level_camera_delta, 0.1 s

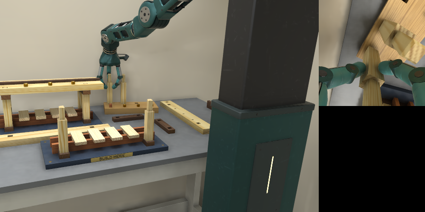R -210 311 1344, 0 100 1, 23 0 -97, 23, tips 0 -18 151, 17 10 152, -18 11 152. Base. Camera 425, 1 28 96, 100 -5 0

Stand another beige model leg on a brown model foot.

R500472501500500500486t500508497i487492493m513493493 B500500500
